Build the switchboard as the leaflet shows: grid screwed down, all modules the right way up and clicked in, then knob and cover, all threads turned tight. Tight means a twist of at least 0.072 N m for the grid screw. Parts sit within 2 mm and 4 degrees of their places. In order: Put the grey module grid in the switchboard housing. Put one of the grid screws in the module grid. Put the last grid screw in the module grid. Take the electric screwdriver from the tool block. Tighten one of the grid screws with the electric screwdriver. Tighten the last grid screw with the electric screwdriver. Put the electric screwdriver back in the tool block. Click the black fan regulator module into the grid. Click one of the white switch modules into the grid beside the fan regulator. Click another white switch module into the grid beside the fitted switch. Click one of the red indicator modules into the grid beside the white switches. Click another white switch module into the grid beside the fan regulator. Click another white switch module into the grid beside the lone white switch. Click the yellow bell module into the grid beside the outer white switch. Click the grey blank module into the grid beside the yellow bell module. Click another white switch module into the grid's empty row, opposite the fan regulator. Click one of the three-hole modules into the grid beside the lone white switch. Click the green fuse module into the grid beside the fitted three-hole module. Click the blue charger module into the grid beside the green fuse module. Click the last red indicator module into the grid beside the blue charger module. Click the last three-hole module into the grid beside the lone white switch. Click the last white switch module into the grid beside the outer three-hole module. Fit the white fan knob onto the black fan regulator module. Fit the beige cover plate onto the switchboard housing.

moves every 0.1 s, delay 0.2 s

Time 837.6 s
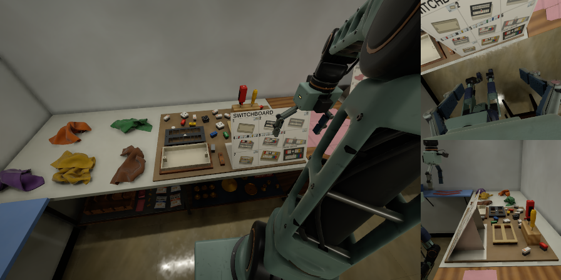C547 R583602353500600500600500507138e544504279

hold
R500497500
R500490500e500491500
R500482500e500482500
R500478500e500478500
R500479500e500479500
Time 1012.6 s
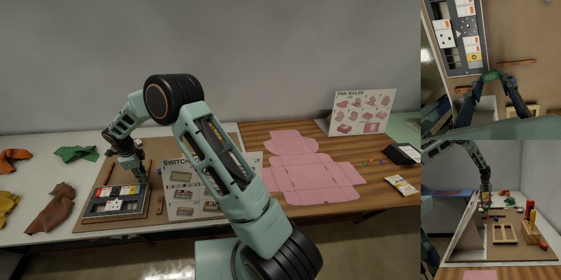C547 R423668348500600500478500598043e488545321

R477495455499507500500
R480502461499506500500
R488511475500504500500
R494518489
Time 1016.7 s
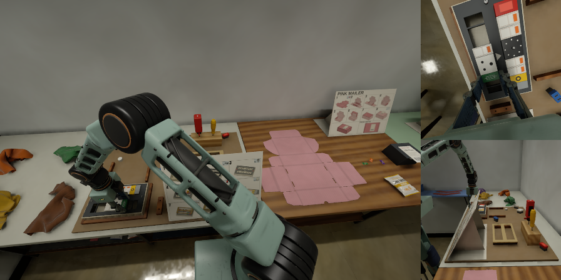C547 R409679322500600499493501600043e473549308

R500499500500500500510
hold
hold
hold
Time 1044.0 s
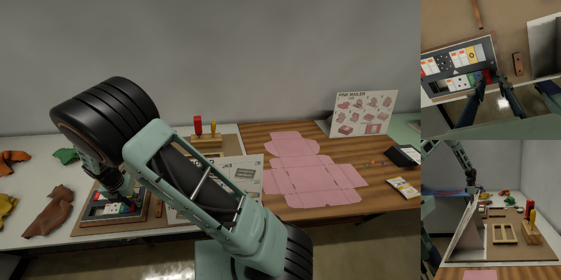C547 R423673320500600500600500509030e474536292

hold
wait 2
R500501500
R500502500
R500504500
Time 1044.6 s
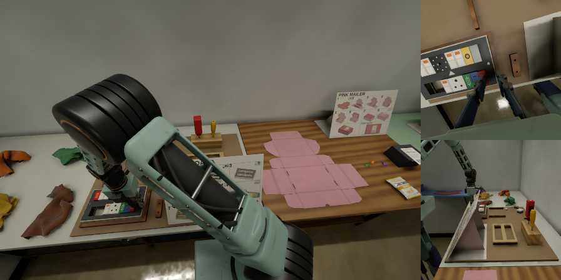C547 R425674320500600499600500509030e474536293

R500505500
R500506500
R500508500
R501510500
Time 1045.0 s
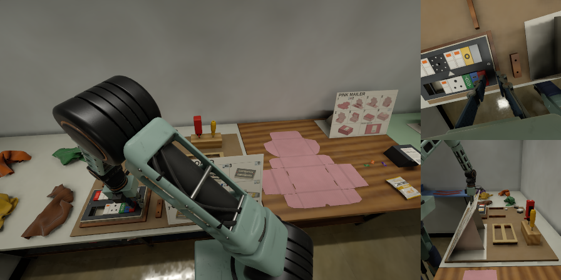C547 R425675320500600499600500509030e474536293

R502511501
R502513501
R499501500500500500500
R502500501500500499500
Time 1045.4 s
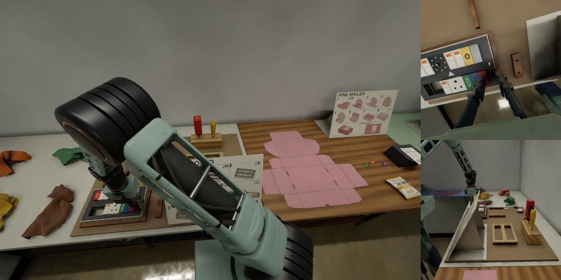C547 R425677320499600499600501509030e473537294

hold
R501501499
hold
hold
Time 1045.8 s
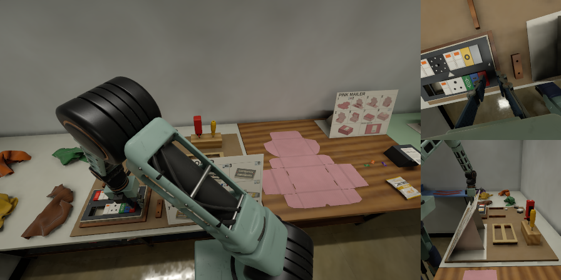C547 R425676320499600499600502509030e474537294

hold
hold
hold
hold
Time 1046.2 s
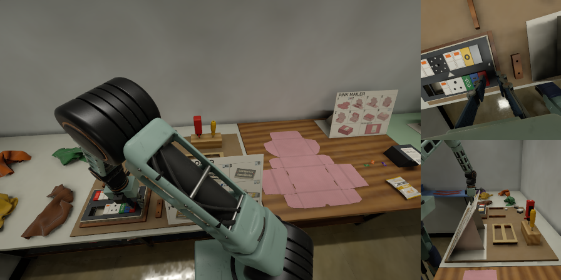C547 R425677320499600500600501509030e473537294

R501501499500500499500
hold
R501500499
R501497500
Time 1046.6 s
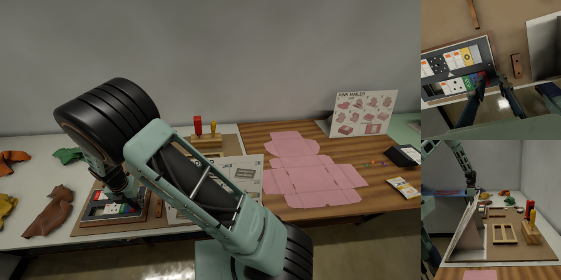C547 R425676320499600500600501509030e473537293

R502490504
R504485511500500500528
R508487526
R512492540
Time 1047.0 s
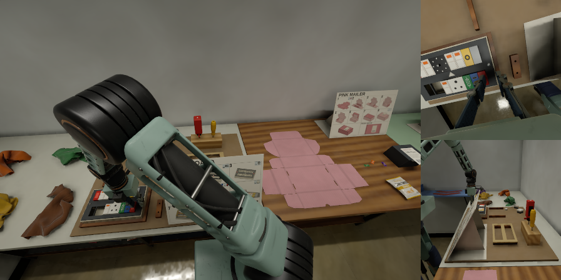C547 R426675321500600500600500509030e474536293

R515497550
R517500554
R517500556
R517500555
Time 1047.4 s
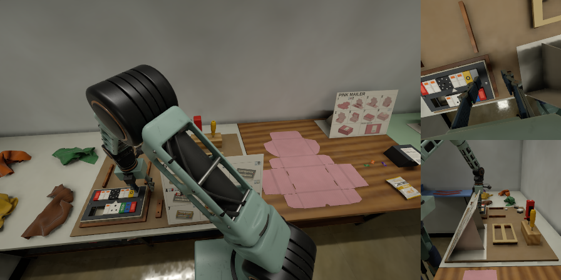C547 R431671339500600500600500509058e479536301

R520500551
R526501547
R535501540
R543501532
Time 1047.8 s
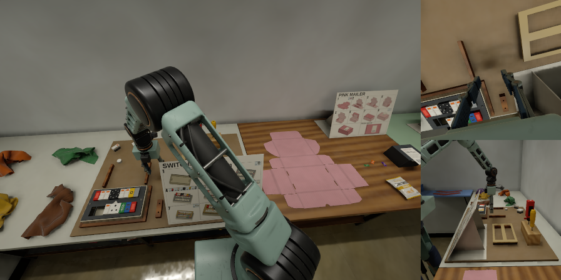C547 R439671360500600499600500509058e484541313

R548500527
R552500525
R552501524
R550500524500500499500
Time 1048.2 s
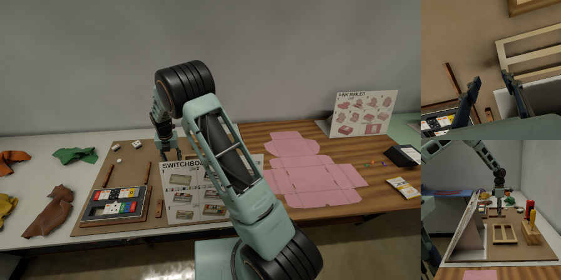C547 R460671377499600500600501509058e494541322

R545500521
R537500517
R524501510
R510500505
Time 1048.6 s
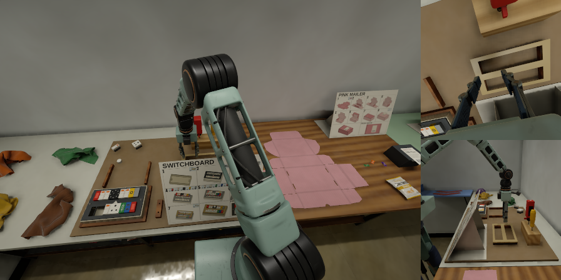C547 R481671386500600499600500509058e505540328

R502500502
hold
hold
hold
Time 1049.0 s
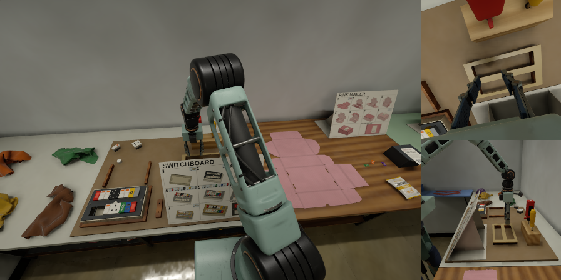C547 R485671388500600499600500509058e509540329

hold
B500502500
B500506500
B500509500
B500511500
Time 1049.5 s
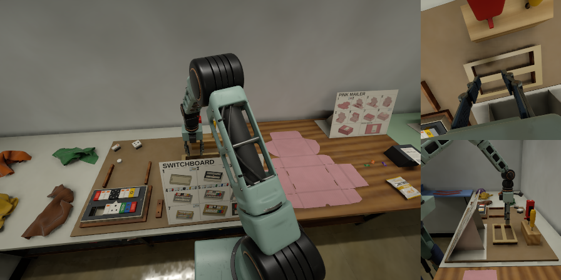C547 R485671388500600500600500509058e508540329

B499513500
B499516500
B500519499
B500522499
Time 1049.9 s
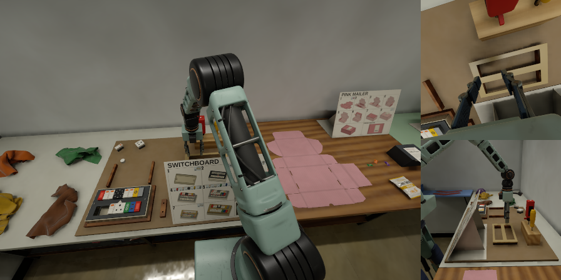C547 R485671388500600500600500509058e508540329

B499523500
B499525500
B499527499
B500530499
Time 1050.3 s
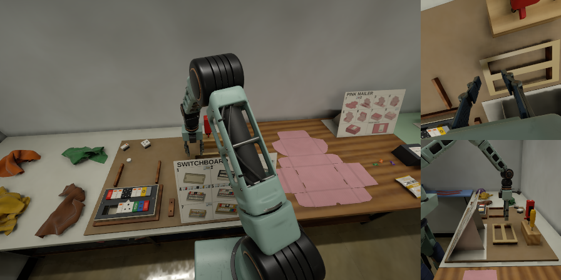C547 R485671388500600500600500509058e510540330

B500532500
B499533500
B499535499
B499536499
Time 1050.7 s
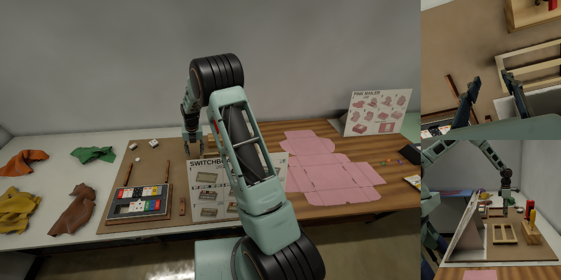C547 R485671388500600500600500509058e508540329

B499537499
B499538500
B499538500
B499538499
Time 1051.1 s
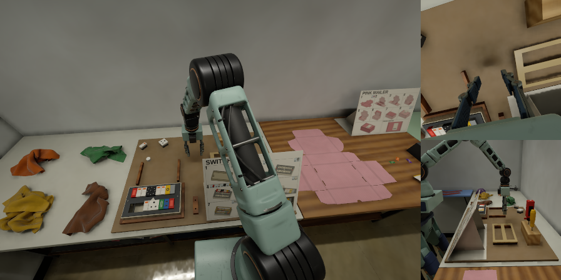C547 R485671388500600500600500509058e508540329

B499539499
B499539499
B499539499
B499539499
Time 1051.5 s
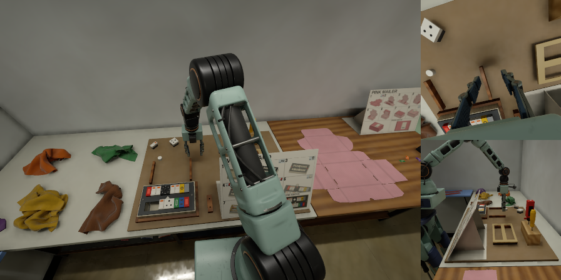C547 R485671388500600500600500509058e510540330

B499538500
B499538500
B499537499
B499536499
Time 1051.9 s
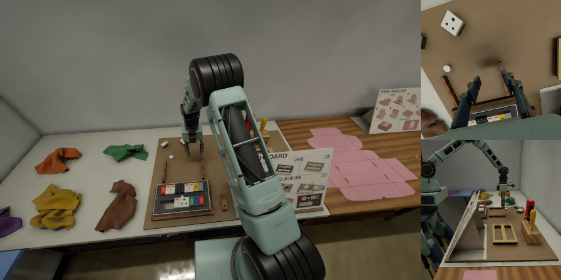C547 R485671388500600500600500509058e510540330

B499534500
B499534500
B500532499
B500530499
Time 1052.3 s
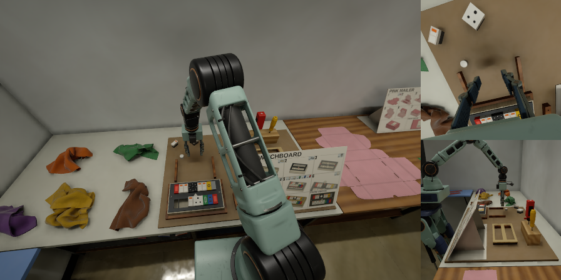C547 R485671388500600500600500509058e510540330

R501500500 B499528499
B499526500
B499524500
B500522500
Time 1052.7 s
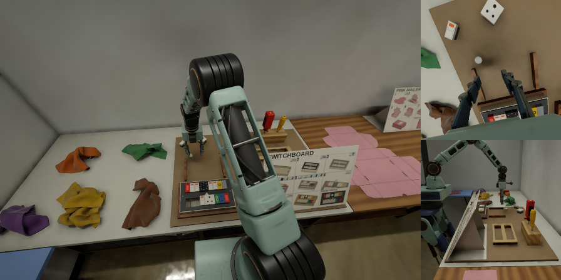C547 R485671388500600500600500509058e510540329

B500519499
B500517499
B499514500
B499512500
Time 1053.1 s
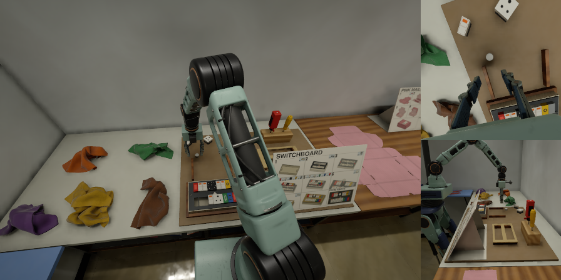C547 R485671388500600500600500509058e509540329

B500509500
B500506500
B500503500
hold
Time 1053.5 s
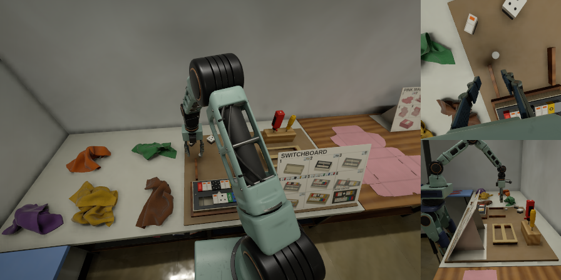C547 R485671388500600500600500509058e508540329

hold
R501500502500499500500
R504499506500497500500
R510498519501492501500
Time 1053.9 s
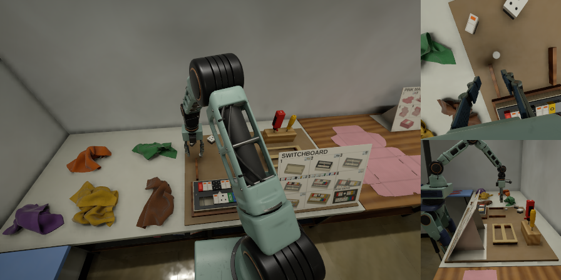C547 R485671388500600500600500509058e508540329

R517497532502487501500
R523497542502482502500
R526496548502479502500
R528496550503479502500
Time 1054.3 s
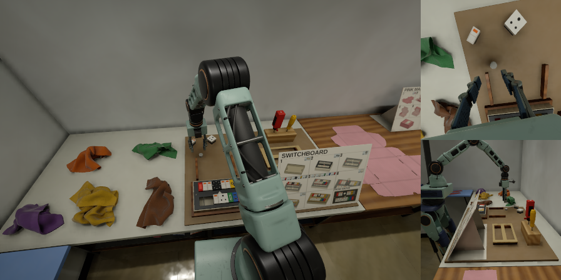C547 R491670399499600501597500524058e512542333

R527496550503478501500
R526498548503479501500
R523501542503482501500
R516507530503487501500
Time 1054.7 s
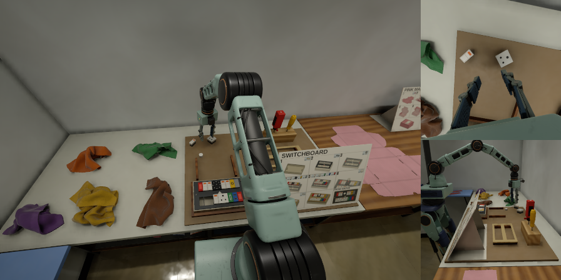C547 R501669418496600503586501551058e524553342

R508512516503493501500
R503511507502497500500
R500505502
R499502500
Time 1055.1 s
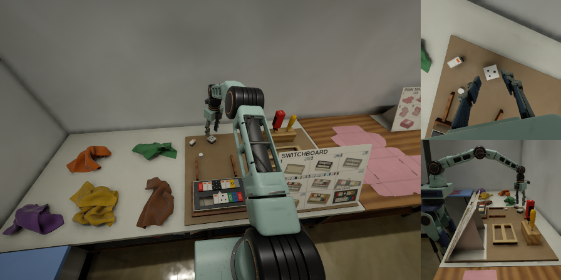C547 R509672431494600506574501568058e529566348

hold
hold
hold
hold
R500502500
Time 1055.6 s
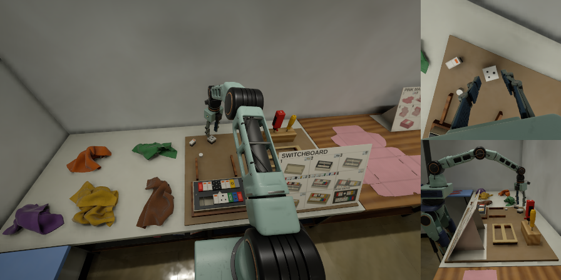C547 R509673432494600506573500568058e529567348

R500505499
R500513499500499500500
R500520499
R500522499500499500500
R500519499
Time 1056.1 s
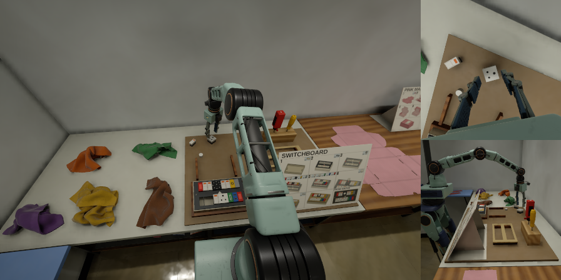C547 R509674431494600506573500568058e529568349

R500512500
R500506500
R500502500
hold
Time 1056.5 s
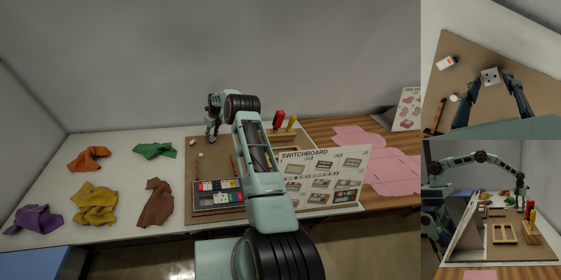C547 R509684431494600506572500569058e529573350

R500500500500500500477
hold
hold
hold
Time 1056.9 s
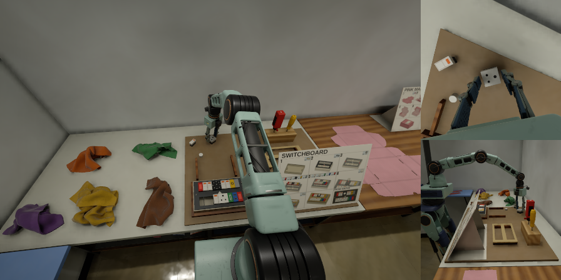C547 R509684431494600506572500569056e529573350

hold
hold
hold
hold
